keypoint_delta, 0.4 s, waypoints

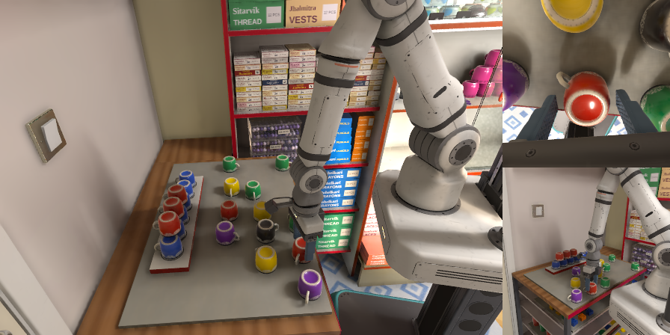R 115 587 550, 0 100 0, -24 1 97, 68. Base. Camera 1441, -2 53 85, 100 4 0

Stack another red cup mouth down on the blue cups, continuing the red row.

R500503500495501523507501477 B500500500
